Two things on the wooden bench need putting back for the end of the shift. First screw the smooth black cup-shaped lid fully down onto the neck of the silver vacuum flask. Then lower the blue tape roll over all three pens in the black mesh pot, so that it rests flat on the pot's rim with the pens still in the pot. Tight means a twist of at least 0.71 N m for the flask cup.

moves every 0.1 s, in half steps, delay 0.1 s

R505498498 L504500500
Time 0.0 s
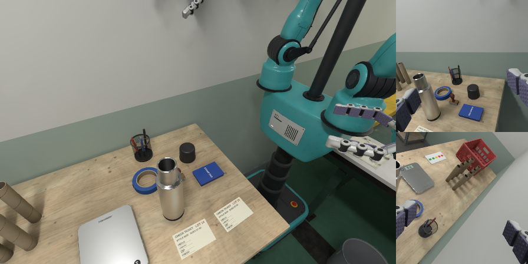C541 R483519419440554442420461546116e630481473 L579563332418516556556495583116e645483361

R504504493504496502500 L500502496
R503512486509490504500 L495506488
R500530473519480507500 L481514475498502499500
R499550457528466512500 L468522462499504497500
R497572443537454516500 L452534449497506496500
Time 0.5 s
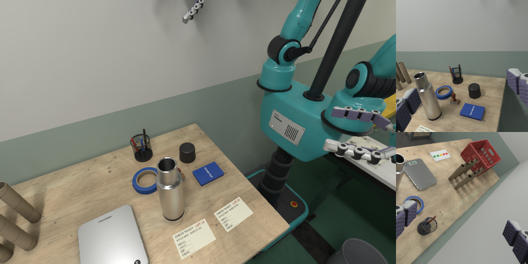C541 R482523416443557441418455536116e628480473 L577564329419516556556495583116e644484359

R497588434544444520500 L439542443497506496500
R500598433547438521500 L431550441497506496500
R505602436547436521500 L427552444496506496500
R510606440547434521500 L425556449496508496500
R512608445546434521500 L424558455496506496500
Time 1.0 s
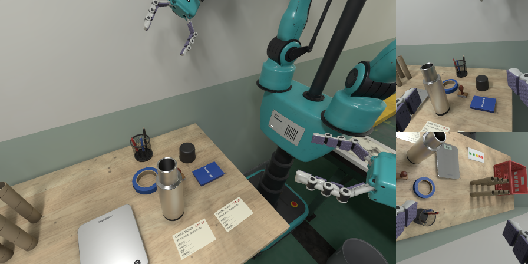C541 R481547400462572441426439473116e608477470 L559576316424521561562495579116e633494342

R513610451544434520500 L420562463496506496500
R515610456542432519500 L419564466496506496500
R520612461542432519500 L419566473495506497500
R520614465540430518500 L419568478495506497500
R522616473538430517500 L420568485495504497500
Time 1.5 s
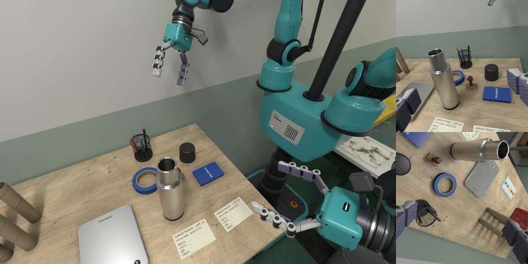C541 R484573390479585452464448423116e589479461 L540591309428525565566496575116e621508332

R522616478538430514500 L418570490495504497500
R525618486538430514500 L419572497495506497500
R524618492537430512500 L421574501493506496500
R525618499535430511500 L423574506493506496500
R526616506534430508500 L425574512495504497500
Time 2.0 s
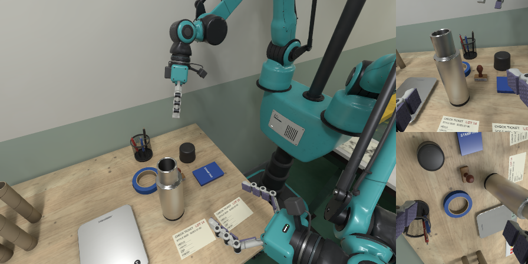C541 R488601387491595470519472406116e573486450 L521608308432529567570498571116e608523327

R529616514535430506500 L424574518495504497500
R528616521534430504500 L427574522495506497500
R525608526533436501500 L435570523494506499500
R521596530530444499500 L445562522494504499500
R518574527523456498500 L459548520496502500500
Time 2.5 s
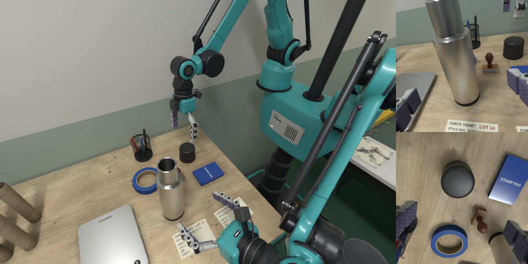C541 R493627392499600492566495425116e560497438 L504625313436533569573499568116e596538327

R515550523516470499500 L473532513
R511526514510484498500 L487518509498500499500
R506510505
R503502499503498499500
hold
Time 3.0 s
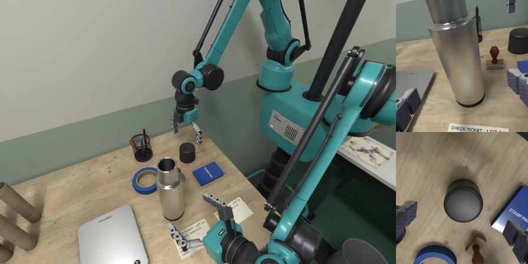C541 R495634395500600500576500435116e556501435 L500629316437534569574500568116e593542328

hold
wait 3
R505496498 L506498496
hold
R505496498
hold
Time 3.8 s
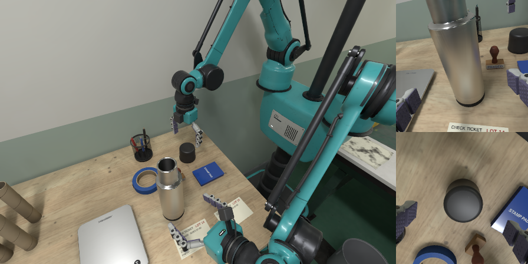C541 R495634395500600500576500435116e556501435 L500629315437534569574500568116e594542328

L503498499
hold
R503500499500500500484 L502500501500500500488
R504508497 L496502507
R504518497 L487508518
R504534497 L471516532
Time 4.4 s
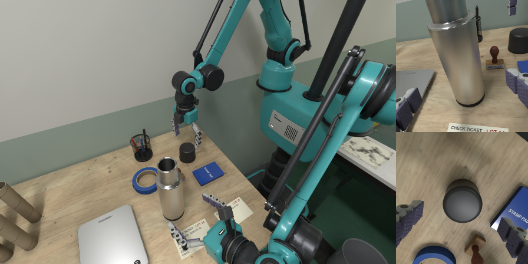C541 R495635395500600500576500435099e556501435 L500629316437534569574500568107e593542328

R501550498499500502500 L456524547
R501564498 L446530558
R502566496 L444530564499502502500
R504558497 L450528556
R504544497 L461522543
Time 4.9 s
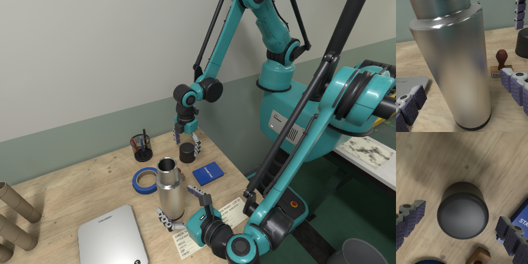C541 R495649395500600500576500435100e549510429 L487636329437534570574500567104e585548334

R504528497 L478512527
R503514499 L490506515
hold
R504500500 L502500501
R503498499500500500460 L503498499500498500460
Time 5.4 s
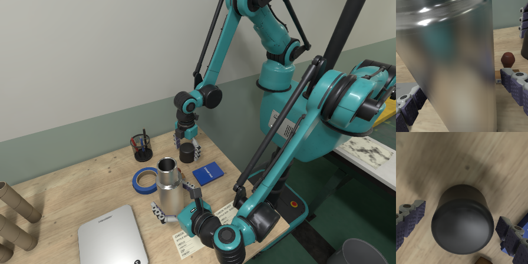C541 R495653395500600500576500435100e547514428 L484638333437534570574500567104e583549336

R503498499500500500460 L503498499500500500460
R503498499500500500460 L503498499500500500460
R503498499500500500460 L503498499500500500460
R503500499500500500460 L503500499500500500460
R503500499500500500490 L503500499500500500490
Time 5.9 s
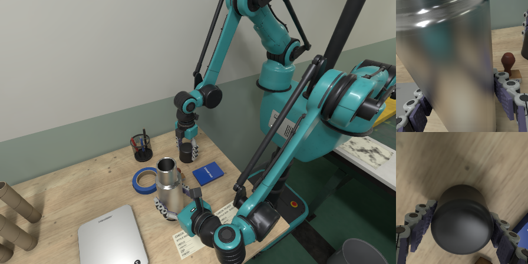C541 R495653395500600500576500435072e547514428 L484638333437534570574501567073e583549336

R503500499500500500490 L503500499500500500490
R503500499500500500490 L503500499500500500490
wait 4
R503488499
R504472497500496500500
R502446492500482500500
R502426483500462500500
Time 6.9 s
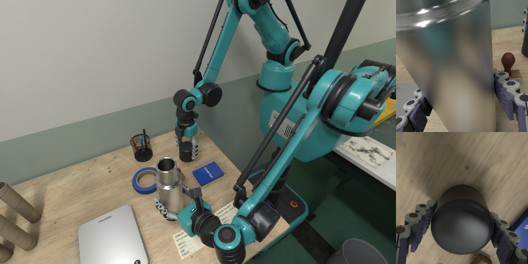C541 R495649394500600500578500438072e549510429 L484638333437534570574501567073e583549336

R499410470499434502500
R497402456499412502500
R495400444499398502500
R494400437499392502500
R494400432499392502500
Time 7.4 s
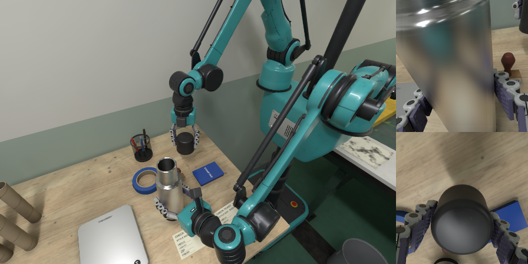C541 R494627385500600500600500500072e559500432 L484638333437534570574501567073e583549336

R492400431499392502500
R492402431499392502500
R492402431500392500500
R493402429500392500500
R493402429499392502500
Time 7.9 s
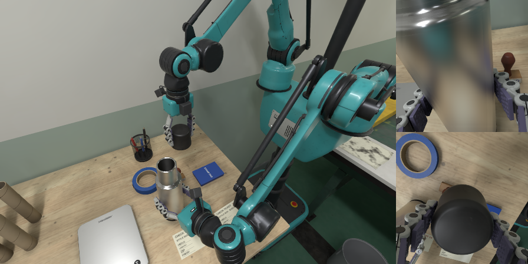C541 R491605369501600500566499575072e565497432 L484638333437534570574501567073e583549336

R494406428497392501500
R493414425497392501500
R491432415499392502500
R489454405499392502500
R488476398499392502500
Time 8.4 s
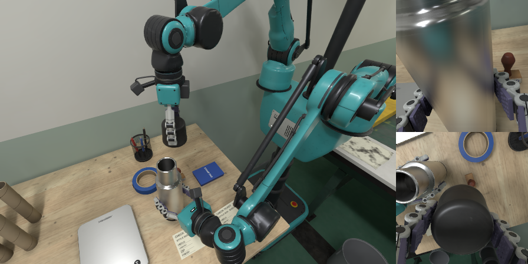C541 R488587351500600500486500599072e564501426 L484638333437534570574501567073e583549336

R488492398500396500500
R491504411500422500500
R494508428497452501500
R495510451497478501500
R499508470
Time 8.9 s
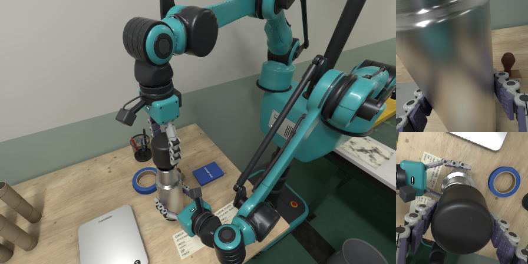C541 R485587333500600500437500578072e559515414 L484638333437534570574501567073e583549336

hold
hold
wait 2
R503500499
R502504501
R502508501
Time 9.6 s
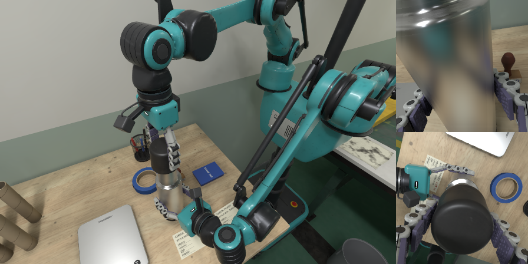C541 R485588331500600500436500577072e558517413 L484638333437534570574501567073e583549336

R504510502
R504510500
R504510500
R504510497
R504510497
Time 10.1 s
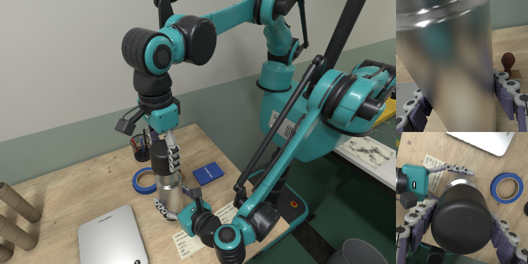C541 R485591332500600500436500577072e558517413 L484638333437534570574501567073e583549336

R503508499
R504504500
hold
hold
hold
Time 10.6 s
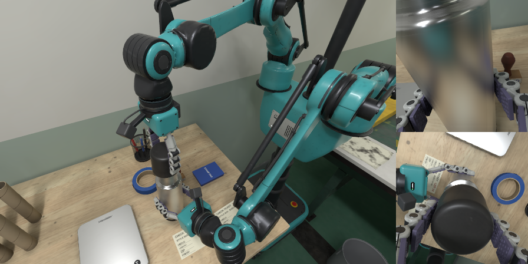C541 R485592332500600500436500577072e558517413 L484638333437534570574501567073e583549336

R503508499
R503520499
R503532499
R503538499
R503536499
R503532499
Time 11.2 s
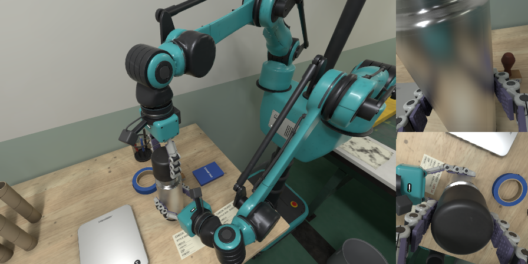C541 R485598332501600500436500577072e557519412 L484638333437534570574500567073e583549336

R503524499
R503516499499504502500
R503508499499526502500 L503500499500498500500
R503504499499554502500 L503500499500494500500
R503504499500590500500 L501500498500490500500
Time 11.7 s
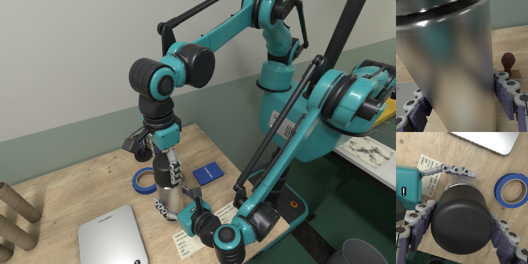C541 R485602332500600500444500583072e557519412 L484638333437534569574501567073e583549336

R501504498500616500500 L502500496500488500500
R501504498502632501500 L502500496500488500500
R501504498502636501500 L502500496500486500500
R503504499501638503500 L503500495500486500500
R503504499501638503500 L503500495500486500500
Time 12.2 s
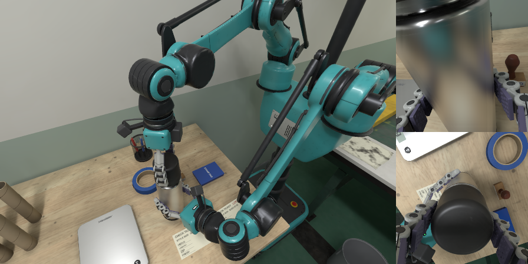C541 R485603332500600500532499595072e557520411 L483638334431534563568500574073e584546337

R503504499502638501500 L503500495500486500500
R503504499502638501500 L503500495500486500500
R503504499502638501500 L503500495500486500500
R503504499502638501500 L503500495500486500500
R502504501503638499500 L503500495500486500500
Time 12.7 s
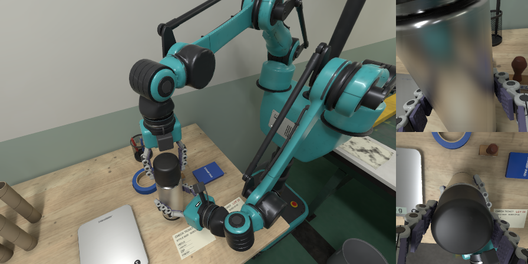C541 R485603331500600500599500516072e557520411 L483638333424534556560501580073e584543338

R502504501503638499500 L502500496500486500500
R502504501502638501500 L502500496500486500500
R504504500500638500500 L503500495500486500500
R504504500500638500500 L503500495500486500500
R504504500500638500500 L502500496500486500500
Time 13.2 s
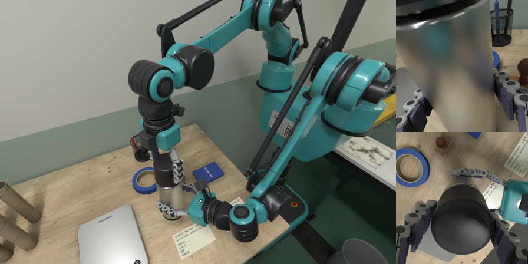C541 R485603332501600500560500420072e557521411 L483638333419534548551501586073e584541339

R502504501500638500500 L500500496500486500500
R503504499501638498500 L500500496500486500500
R503504499503638499500 L500500496500484500500
R503504499502638501500 L500500496500486500500
R504504500502638501500 L502500496500488500500
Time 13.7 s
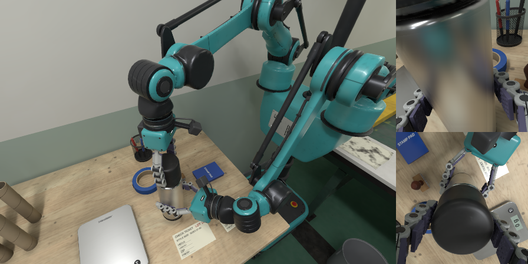C541 R485603332501600499458500409072e556520411 L483638333414534539542500591073e583539340

R505504498503634499500 L504500497500492500500
R504504500503620499500 L503500499500494500500
R504504500503602499500 L503500499
R503504499501582498500
R504504497501566498500
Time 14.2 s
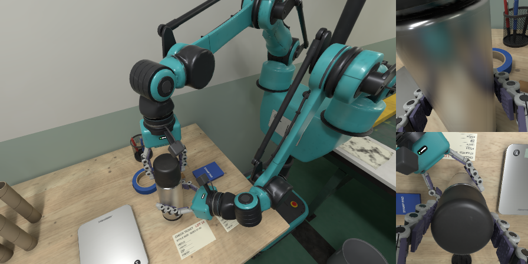C541 R485603332500600499402500481072e557519412 L483638332413534535538501593073e583538341

R504504497501552498500
R504504497501542498500
R504504497501534498500
R503504499501532498500
R503504499501526498500
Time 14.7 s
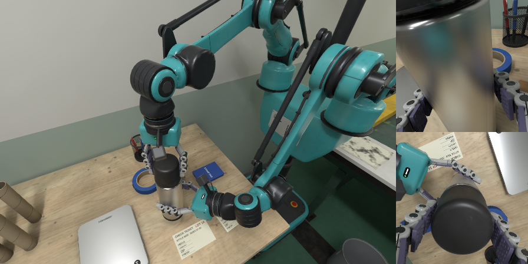C541 R485603332500600499401500515072e557519412 L483638332413534536539500592073e583538341

R503504499501520498500
R503504499501516498500
R503504499501516498500
R504498500500498500500 L503498499500500500500
hold
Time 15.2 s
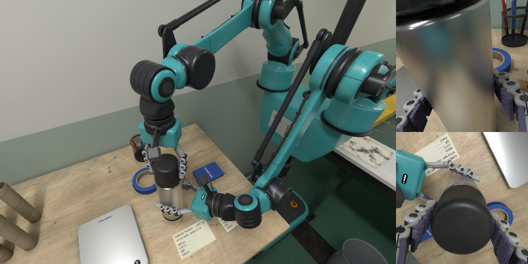C541 R485603332500600500403500525072e557520411 L483638332414534537540501592073e583538341

hold
hold
R503498499
R503500499500498500527 L503498499500502500531
hold
hold
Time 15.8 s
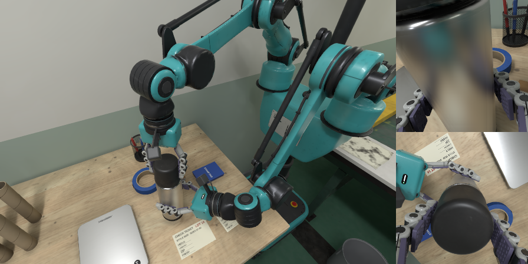C541 R485603332500600499403500523073e557519412 L483638332413534536539501592073e583538341

hold
L503500499
hold
hold
hold
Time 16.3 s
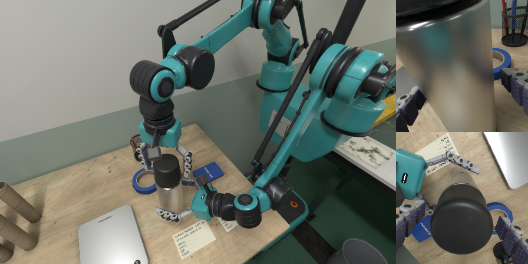C541 R485604332500600499403500522099e557519412 L483638332414534537539501592104e583538341

R504486500499500502517 L511494496500504500512
R504474500 L521490490500508500500
R502456505496500503500 L534482481500516500500
R496444513494502504500 L546474471502522501500
R484442532486510506500 L555466461502528501500
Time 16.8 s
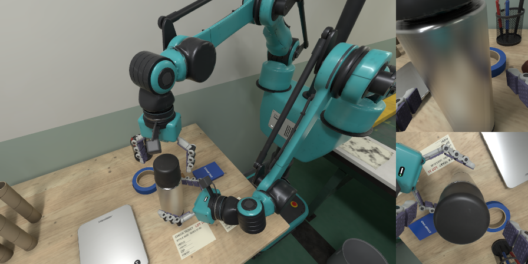C541 R485597333499600497403499523116e558515414 L488635330417535544547501588116e586537338

R473448554480516508500 L561460454500532500500
R463466575477522511500 L557456448500534500500
R455484590477526511500 L552454445500532500500
R455510591477526511500 L543456445502530501500
R457532586477526511500 L535460448502526501500
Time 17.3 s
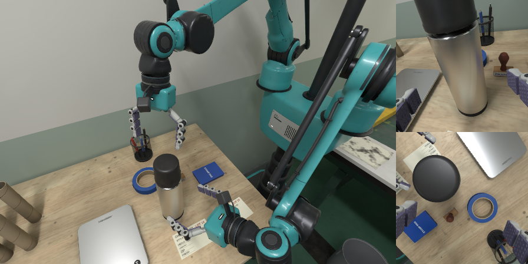C541 R476591350490598481408498539116e562500430 L499626318430535563567500574116e594535330

R465556574479522512500 L524470461502518501500
R472574564478520513500 L518478473499512502500
R478588558478520513500
R480596555478520513500 L507494495
R481600547479520514500
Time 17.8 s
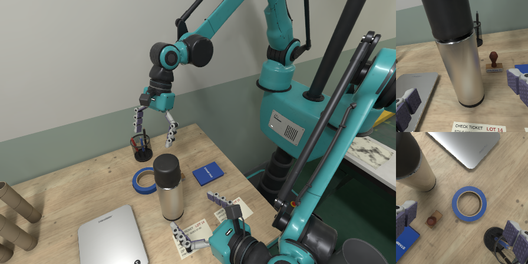C541 R469606364477592468415497553116e562496436 L503622313436534569574501568116e596536328

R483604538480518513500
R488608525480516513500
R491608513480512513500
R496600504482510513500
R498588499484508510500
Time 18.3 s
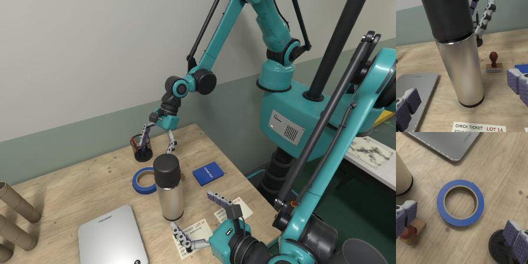C541 R465633370462581456423499564116e548509433 L502621312436534569574501568116e596536328

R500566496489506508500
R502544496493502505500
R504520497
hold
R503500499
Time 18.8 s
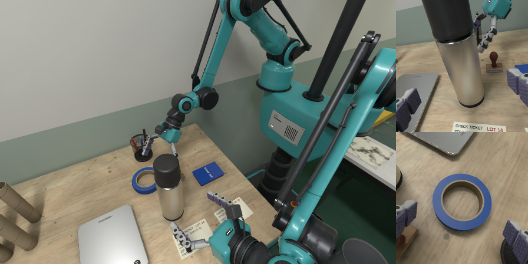C541 R465643370457576452425499566116e543517430 L502621313436534569574501568116e596536328

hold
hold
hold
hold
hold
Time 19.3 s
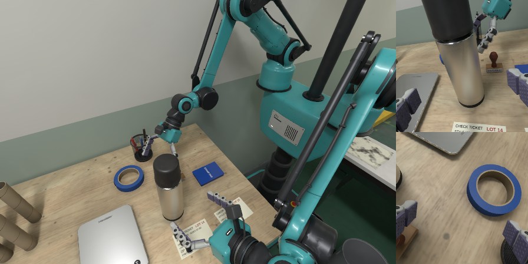C541 R465643370457577452425499566116e543517430 L503621313436534569574501568116e596536328

R501488498
R497478496502500501500
R493466496509490509500
R491460496522476518500
R487460494538456528500
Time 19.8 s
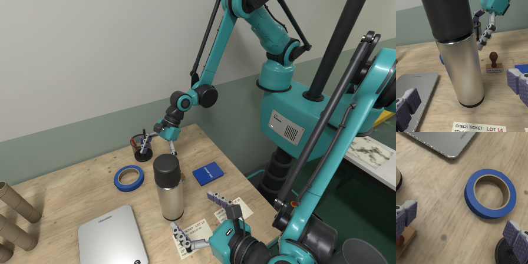C541 R463638370457578454421492561116e545514431 L502621313436534569574501568116e596536328

R486468493547444535500
R482480491555436538500
R479490492556434539500
R476496490557434537500
R473500491558434536500
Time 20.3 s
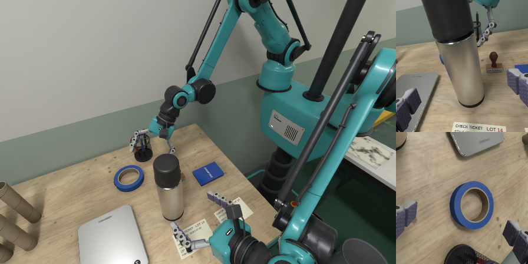C541 R458634368454582466412453506116e548512429 L503621312436534569574501568116e596536328

R472500488560434532500
R472502488561434530500
R472502488560432528500
R474504489560432528500
R478508491563432527500
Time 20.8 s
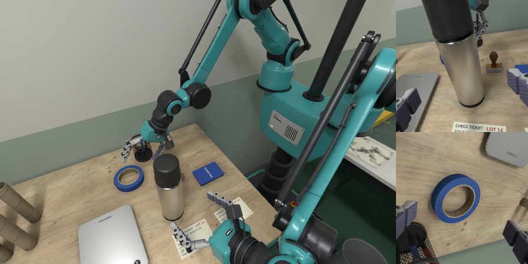C541 R451635366449584480440449439116e547516425 L502621312436534569574501568116e596536328

R481512493564434525500
R485520495564434523500
R489526495564436520500
R491532496561442517500
R491534496551452514500
